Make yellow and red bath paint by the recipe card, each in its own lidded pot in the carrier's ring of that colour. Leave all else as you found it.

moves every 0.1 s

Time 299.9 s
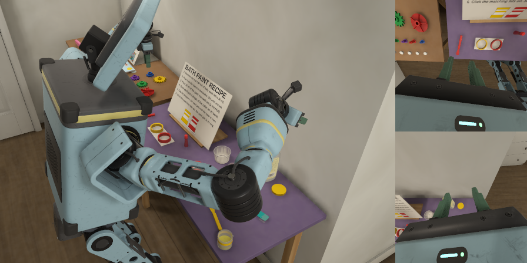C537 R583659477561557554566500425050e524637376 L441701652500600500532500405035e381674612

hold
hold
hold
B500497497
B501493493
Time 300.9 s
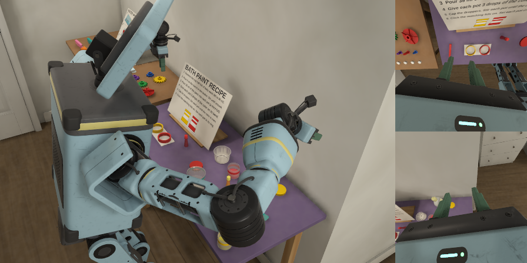C537 R590659455566557549559500420050e523637360 L463701641500600500523500403035e398674607

B506469468
B506467465
B506465464
B507464462
B507463461
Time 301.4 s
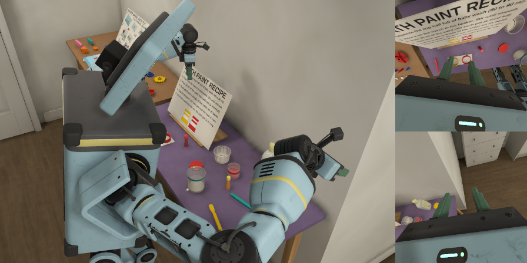C537 R598659416572557539548500412050e519637333 L498701618500600500510500400035e428674594

B507464462
B506464463
B506466464
B506468466
B506470469
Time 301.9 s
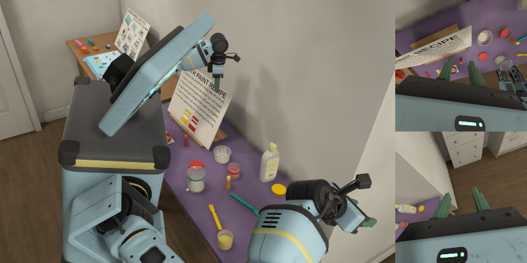C537 R600659377577557529535500406050e510637305 L529701591500600500496500400035e457674576

B505473473
B504477476
B504482480
B503486485
B502491490
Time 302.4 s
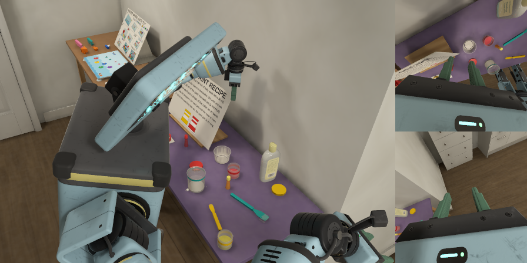C537 R599659355579557523528500404050e502637289 L544701574500600500488500401035e473674564

B501495495
hold
hold
hold
hold
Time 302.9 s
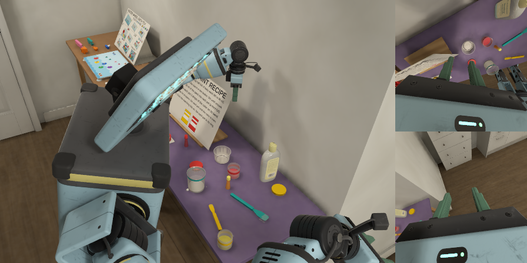C537 R598659354579557523527500404050e502637287 L545701573500600500488500401035e474674562

hold
L509503488502505497540e499497501
L518507476504511494540e501499500
L525511467505516493540e507507496
L529515460505520492534
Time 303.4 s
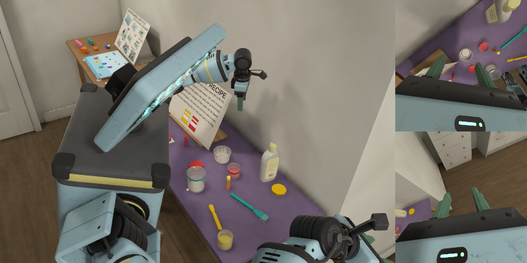C537 R598659354579557522527500404050e502637287 L552703564507600504473506404069e476675562

L529520458504522494500
L526524458503523497500
L525525457503523499500
L525523457505522501500
L526519457508521502500
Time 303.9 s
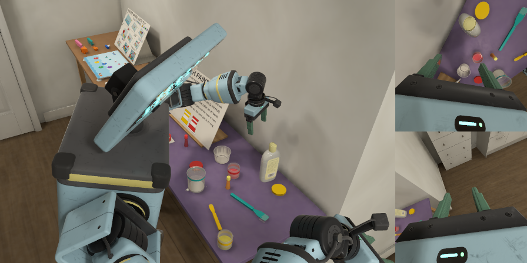C537 R598659354579557522527500404050e502637287 L568717538514599508433516427088e488685554

L527516458510519503500
L528519460511518504500
L527524464511519504500
L524533470508519506500e526506474
L520541476505519507500
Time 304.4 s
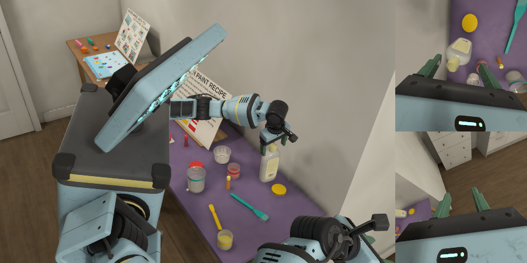C537 R598659354579557522527500404050e502637287 L583731518510597522410519460088e506690538

L517547482503519508500
L515550484501519509500
L514551485500518509500
L514548487501517508500
L512540489501515507500
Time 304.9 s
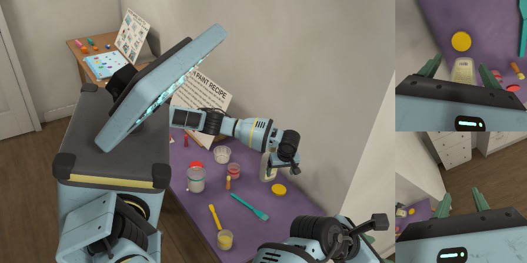C537 R598659354579557522527500404050e502637287 L591757510502597523400503493088e516696522

L509531491500511505500
L504517496500506502500
hold
hold
hold
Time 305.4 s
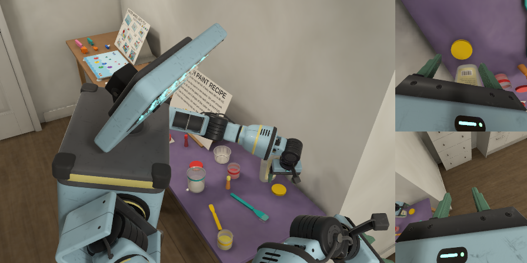C537 R598659354579557523527500404050e502637287 L593763508500597523400500502088e519697515

hold
hold
L500514498
L500527498
L499530501
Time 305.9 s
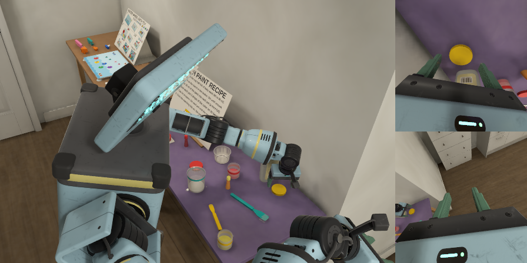C537 R598659354579557522527500404050e502637287 L593770507500597523400500501088e519699512

L500526504
L500520504
L500512503
L501505501
hold
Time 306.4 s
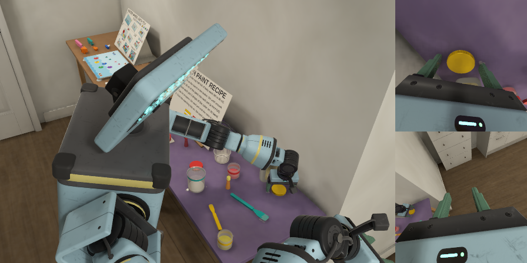C537 R598659354579557522527500404050e502637287 L593779509500597523400500501088e520700507

L500500500
L500500501500500500460
L500500501500500500460
L500500500500500500460
L500500500500500500460
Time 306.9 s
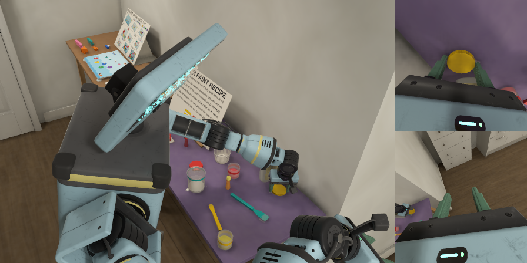C537 R598659354579557523527500404050e502637287 L593779509500597523400500501061e520700507

L500500500500500500490
L500500500500500500490
L500500500500500500490
hold
hold
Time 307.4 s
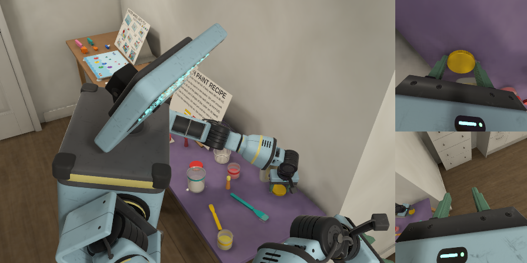C537 R598659354579557523527500404050e502637287 L593779509500597523400500501061e520700507

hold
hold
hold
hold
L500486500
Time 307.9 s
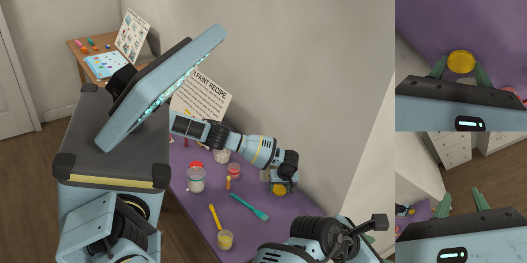C537 R598659354579557523527500404050e502637287 L593778509500597523400500501061e520700507

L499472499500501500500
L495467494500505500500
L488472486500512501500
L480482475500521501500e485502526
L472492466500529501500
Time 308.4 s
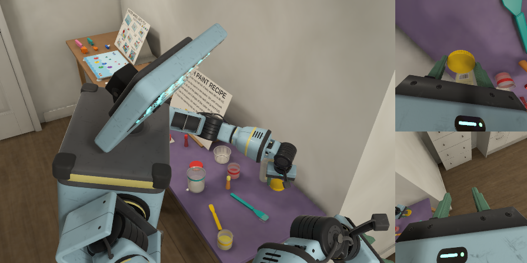C537 R598659354579557523527500404050e502637287 L588764503505597523402500520062e514700520

L467498462499533501500
L467497461499535501500
L466498460500535501500
L466498459500534501500
L467498458499535501500e494500506
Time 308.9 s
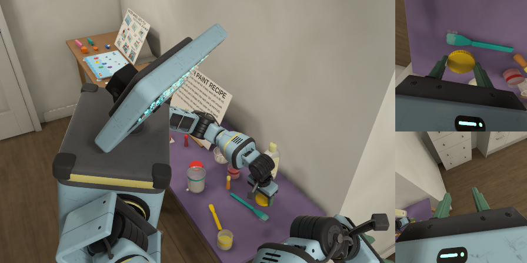C537 R598659354579557523527500404050e502637287 L568762479518597514439500579061e506703528

L466498459499535501500e497499504
L466497459500535500500e499501501
L466498459500535500500e501502497
L467497459499534501500
L466496459499534501500
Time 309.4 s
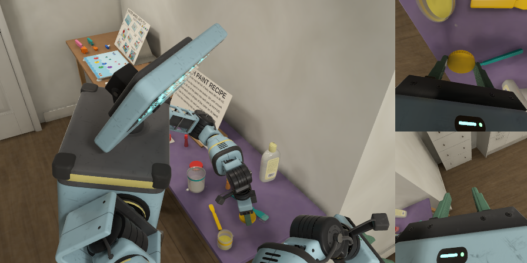C537 R598659354579557523527500404050e502637287 L551761458523597501495500600061e506704528

L465497459500534501500
L466497460500533500500
L472498467500527500500
L480498476500520501500e508498490
L489499487499511501500e506497495
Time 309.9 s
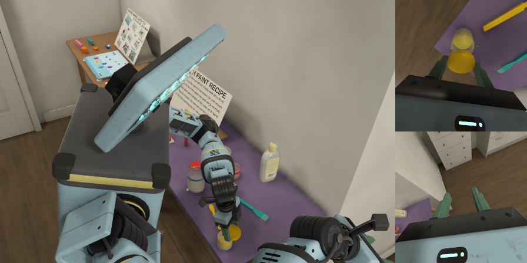C537 R598659354579557523527500404050e502637287 L534759439519597489550500587061e509705521

L496500496499504500500
hold
hold
hold
hold
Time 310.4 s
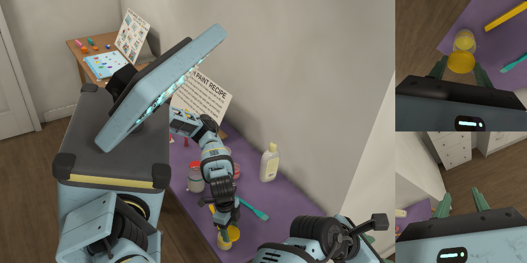C537 R598659354579557523527500404050e502637287 L534759438519597488551500586061e510705521

L500500500
hold
hold
L498501501503500505500
L496502503506500510500
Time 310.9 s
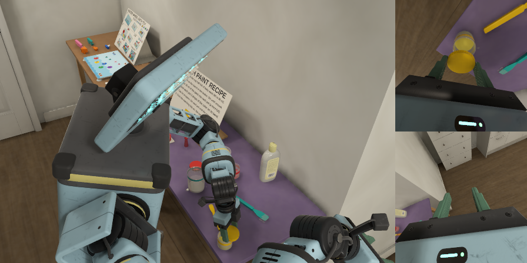C537 R598659354579557522527500404050e502637287 L533759439514599491551500586061e510704520

L496503504507500512500
L496504504507500512500
L496506503506500510500
L497509502504500507500
L499510501502500503500
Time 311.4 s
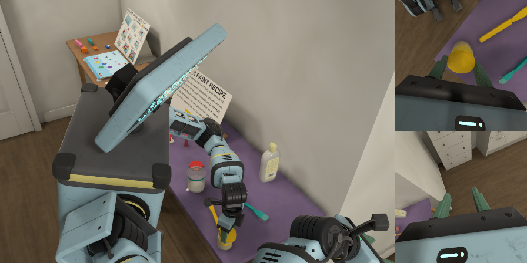C537 R598659354579557522527500404050e502637287 L531763440497600501551500586061e514704515

L500508500
L499504501
L497501502
L494500503
L493501504500500499500
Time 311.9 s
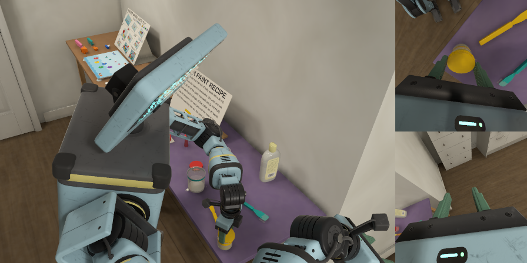C537 R598659354579557523527500404050e502637287 L530765441497600501551500586061e513705515

L496502503497500494500
L498504501493500488500
L499505501491500486500
L499505500491500487500
L500506500495500491500
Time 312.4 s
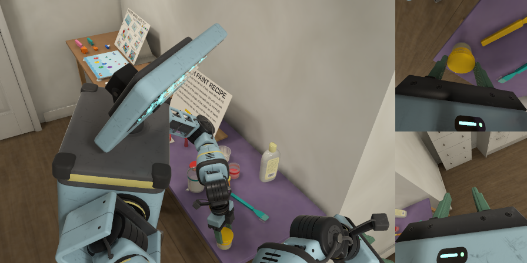C537 R598659354579557523527500404050e502637287 L528767442518598489551500586061e506707523

L500508500
L500510500500500500500
L500513500
L500513500
hold
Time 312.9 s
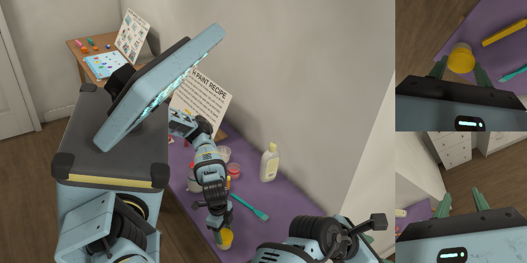C537 R598659354579557522527500404050e502637287 L529768442520597488551500586061e504708524

hold
hold
L500503500
L500492500e505494501
L500479500
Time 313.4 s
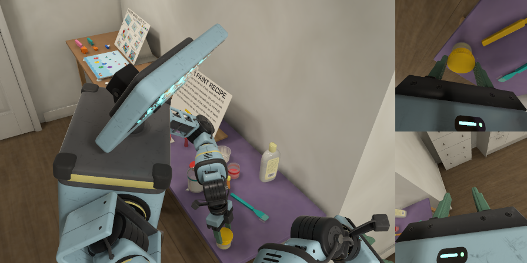C537 R599659354579557522527500404050e502638287 L529765442519597488551500586061e505708524

L501470500
L499473500
L500478500
L501488500
hold
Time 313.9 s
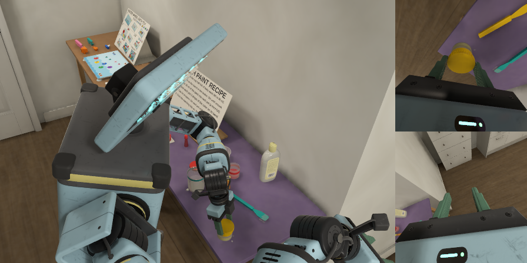C537 R598659354579557523527500404050e502637287 L529754442519598489551500586061e508703525

hold
L500500500
hold
hold
L500491500
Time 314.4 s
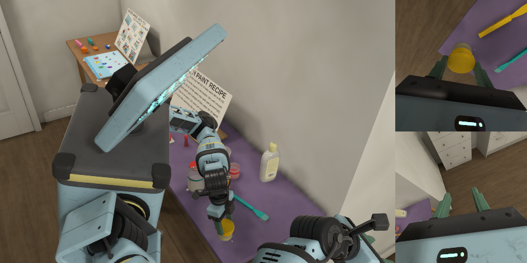C537 R598659354579557523527500404050e502637287 L529754442519598489551500586061e508703525

L500481500
L500474500
L500473500
L500476500
L500482500
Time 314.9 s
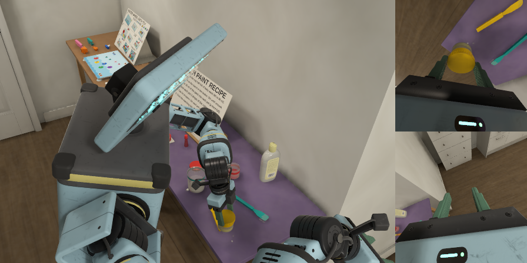C537 R598659354579557523527500404050e502637287 L529740442519597489551500586061e512699525

L500489500e505493500
Le503496500
hold
hold
hold
